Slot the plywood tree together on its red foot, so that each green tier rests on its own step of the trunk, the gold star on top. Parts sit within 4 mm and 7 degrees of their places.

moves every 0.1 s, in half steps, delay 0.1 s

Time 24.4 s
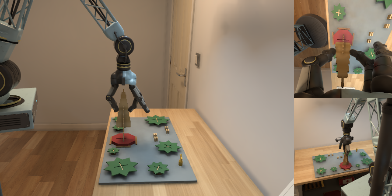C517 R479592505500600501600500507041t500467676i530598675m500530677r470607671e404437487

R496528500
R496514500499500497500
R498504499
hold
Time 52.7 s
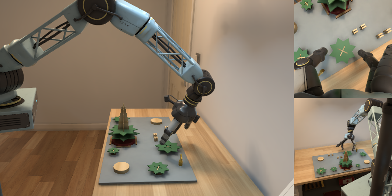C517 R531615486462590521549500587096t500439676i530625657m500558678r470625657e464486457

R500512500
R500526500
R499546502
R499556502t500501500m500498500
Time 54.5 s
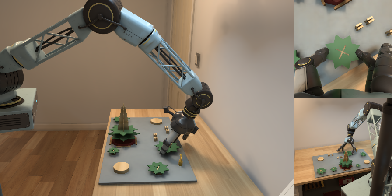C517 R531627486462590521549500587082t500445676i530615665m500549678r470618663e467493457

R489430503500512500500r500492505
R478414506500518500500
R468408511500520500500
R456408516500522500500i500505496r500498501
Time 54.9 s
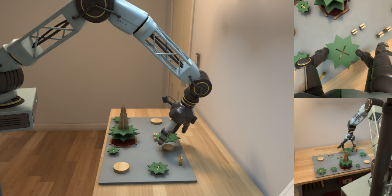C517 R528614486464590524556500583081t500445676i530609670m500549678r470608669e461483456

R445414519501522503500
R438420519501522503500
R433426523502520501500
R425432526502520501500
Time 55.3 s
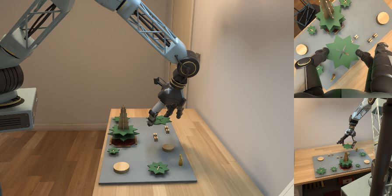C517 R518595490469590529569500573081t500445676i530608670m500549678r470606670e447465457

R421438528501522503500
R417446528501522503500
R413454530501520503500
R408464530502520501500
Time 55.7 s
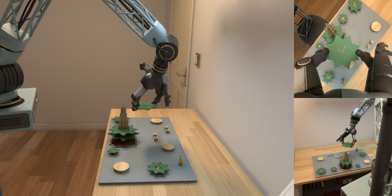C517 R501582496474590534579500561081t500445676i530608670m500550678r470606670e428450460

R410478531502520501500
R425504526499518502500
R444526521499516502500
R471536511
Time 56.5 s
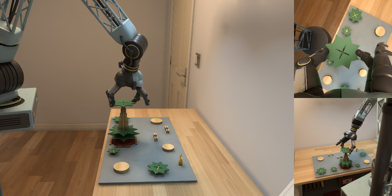C517 R479584504481590539590500545081t500445676i530608670m500550678r470606670e412440464

hold
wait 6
R501504498500502500500
R501510498
R500516500
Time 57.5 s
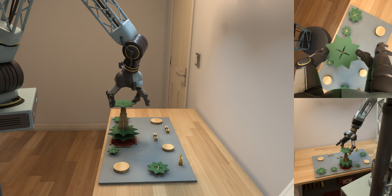C517 R479585504481590539590500544081t500445676i530608670m500550678r470606670e412440464

R500520500
R500526500
R500538500
R500552500
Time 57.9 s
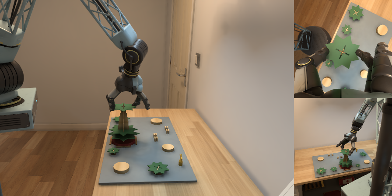C517 R479590504481590539590500544081t500445676i530608670m500550678r470606670e415442464

R500564500
R498570499
R498566499
R500558500
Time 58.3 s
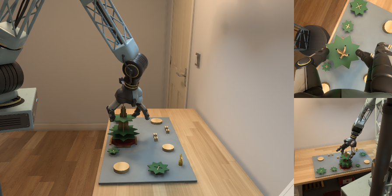C517 R479603504481590539590500544081t500445676i530608670m500550678r470606670e424447461

R499542502
R499526502t500503500i500505497m500495500
R500510500t500501500i500502499m500498500
Rt500499500i500499500m500501500
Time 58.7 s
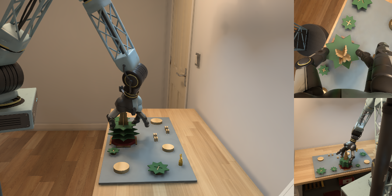C517 R479611504481590539590500544082t500445676i530609669m500550678r470606670e431452459

Ri500498501
Rt500499500i500498501m500501500
Rt500498500i500501500m500501500
Rt500496500m500503500
Rt500493500i500506496m500508500r500506496
Rt500495500i500510492r500512492
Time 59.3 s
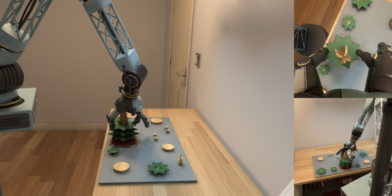C517 R479611504481590539590500544086t500443676i530609670m500552678r470606670e432452459

Rt500498500r500513491
Ri500510492r500511492
Ri500508493r500508494
hold
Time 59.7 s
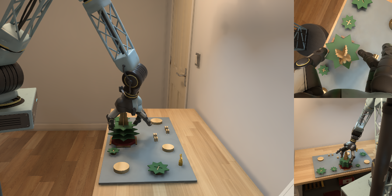C517 R479611504481590539590500544097t500439676i530619662m500559678r470619662e432452459

Ri500503497r500503498
hold
hold
R500490500
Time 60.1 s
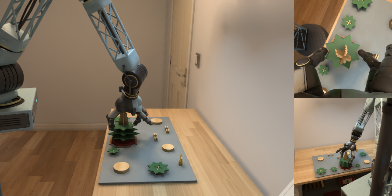C517 R479611504481590539590500544096t500439676i530624657m500559678r470623658e432452459

R498476503r500502498
R498458520
R495450541500498500500t500501500m500499500r500502498
R491456567500496500500t500505500m500495500
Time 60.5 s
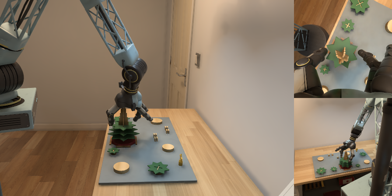C517 R479605506481590539590500544096t500439676i530624657m500559678r470623659e428450461

R489468586500494500500
R487480599
R484488602500496500500m500498500
R483496601500494500500
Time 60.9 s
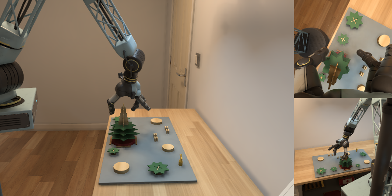C517 R476599525480590538588500547088t500443676i530624657m500554678r470622659e424446469

R485504600502494501500t500499500i500499501m500496500r500501498
R487512599502496501500i500501500m500499500r500502498
R487516599503496499500
R486526596501496498500t500502500r500503497
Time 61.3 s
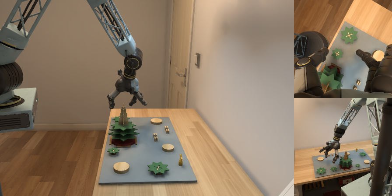C517 R473600546478590537586500550086t500443676i530625656m500552678r470620661e427448478

R485538589500496500500r500505496
R490550573500496500500
R493556552501496498500
R497548526
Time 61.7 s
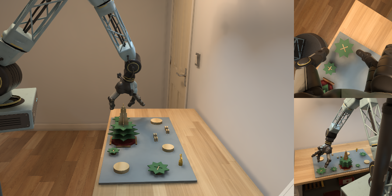C517 R471609563476590536585501553085t500444676i530623658m500553678r470622659e435454488

R499532509
R499514502
hold
hold
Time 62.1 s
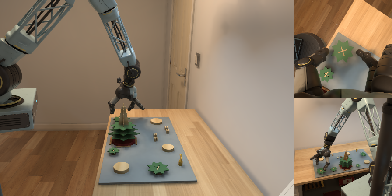C517 R470615566477590537584500554085t500445676i530623658m500553678r470623659e441459491

hold
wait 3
R501512498
R501526498
R501546498
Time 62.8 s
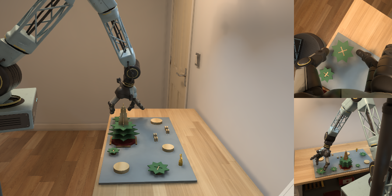C517 R470616565477590537584500554085t500445676i530623658m500553678r470623659e441459491

R502556501t500501500m500498500r500502498
R500548500t500505500m500495500
R500530500
R498512499m500495500r500502498
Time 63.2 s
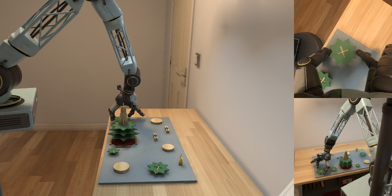C517 R471626565477590537584500554082t500446676i530623658m500551678r470623659e448466492

R500504500t500505500m500495500
Rt500505500
Rt500505500m500497500
Rt500502499i500501499m500496499r500502498
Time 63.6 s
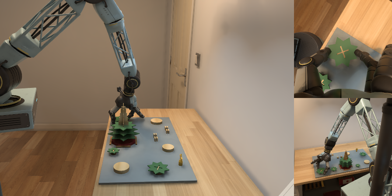C517 R471628565477590537584500554072t500451676i530623658m500546678r470622660e449467492

Rt500503499i500497502m500493499r500498501
Ri500495504r500496503
Rt500504500i500495504m500493500r500496503
R500498500i500498502r500498501
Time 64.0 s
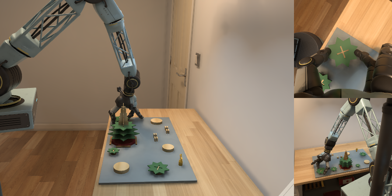C517 R470628565477590537584500554071t500451676i530616664m500545678r470615665e449467492

R500486500m500493499
R499472497500498500500i500500499r500502498
R500446493500492500500
R504424486500486500500i500498501m500494499r500505497
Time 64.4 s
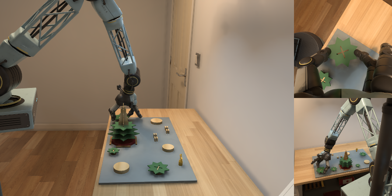C517 R470622565476590536583500556070t500451676i530613666m500544678r470609670e445463491

R507408472500480500500i500493504
R508406458501476503500
R509410445501474503500
R510416434499474502500i500497502r500499500
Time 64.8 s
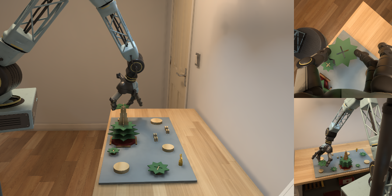C517 R472605558472590533575499566070t500451676i530607669m500544678r470613666e437455487

R511422425499474502500
R512430419499474502500r500498501
R514438413499474502500r500495503
R516444410499476502500r500494504
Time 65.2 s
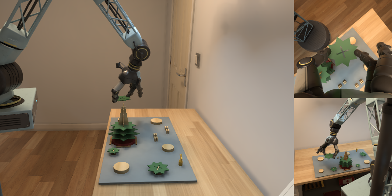C517 R474587540466590526560499580070t500451676i530605671m500544678r470611668e425447478

R516450405499476502500
R516456401499474502500
R516468398499474502500
R517480399499474502500
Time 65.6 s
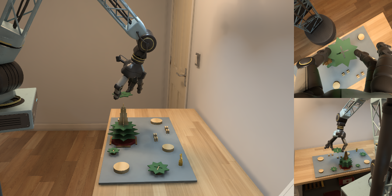C517 R477579522462590521546499589070t500451676i530605671m500544678r470606671e421444473

R515506411498476503500
R512528428498480503500
R506536457497488501500
R501530482
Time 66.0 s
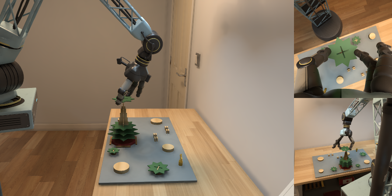C517 R480581505459590515532500595070t500451676i530605671m500544678r470606671e422445468

R499518497
hold
hold
R498500499
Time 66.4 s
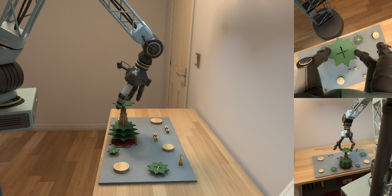C517 R480584504459590513532500595070t500451676i530605671m500544678r470606671e425447467

hold
hold
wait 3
R500496500
R500494500
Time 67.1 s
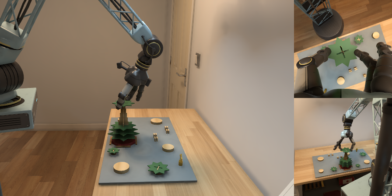C517 R480584504459590513532500595070t500451676i530605671m500544678r470606671e425447467

hold
R499498502
R499502502
R499504502
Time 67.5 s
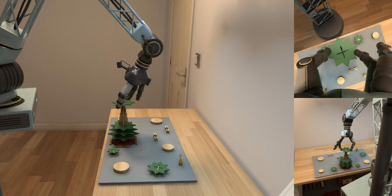C517 R480583504459590513532500595070t500451676i530605671m500544678r470606671e424446467

R500506500500502500500
R500510500
R500514500
R500520500
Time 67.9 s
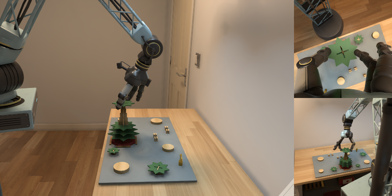C517 R480584504459590514532500595070t500451676i530605671m500544678r470606671e425447467

R500526500
R500532500
R500546500
R500560500
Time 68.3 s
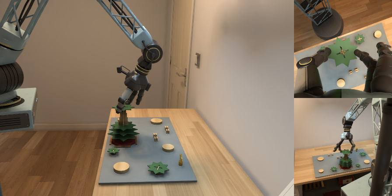C517 R480590504459590514532500595070t500451676i530605671m500544678r470606671e428449467

R500564500
R500558500501500498500
R500542500
R500526500t500503500m500496500
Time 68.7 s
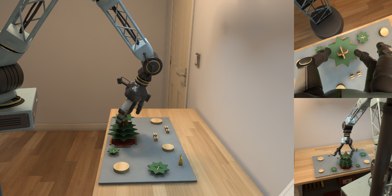C517 R480602504459590514532500595070t500451676i530605671m500544678r470606671e436455466

R500512500t500501500m500498500
Rt500499500m500501500
hold
Rt500499500m500501500
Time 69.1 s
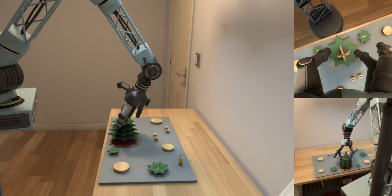C517 R480606504459590514532500595072t500450676i530605671m500546678r470606671e438456466

Rt500498500m500501500
Rt500496500m500503500
Rt500493500i500506496m500508500r500506496
Rt500495500i500513492m500507500r500512492
Rt500497500i500514490r500515490
Ri500512491r500512491
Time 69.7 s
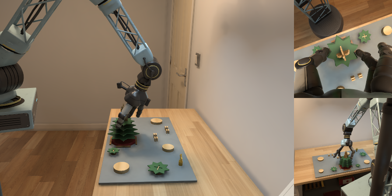C517 R480606504459590514532500595085t500445676i530615665m500552678r470614666e438456466

Rr500507494
Ri500506494r500504496
Ri500505496
Ri500505496r500504496
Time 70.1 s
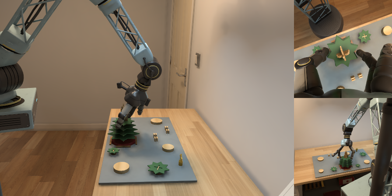C517 R480606504459590514532500595086t500444676i530620661m500553678r470621660e438456466

hold
hold
R500488500
R504476498500498500500
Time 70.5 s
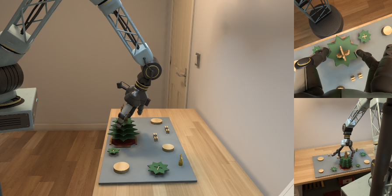C517 R480606504459590514532500595086t500444676i530624658m500553678r470621660e438456466

R517466482500496500500
R536464463500492500500t500501500m500498500r500504497
R551474437500488500500t500505500m500495500
R558486420499484502500
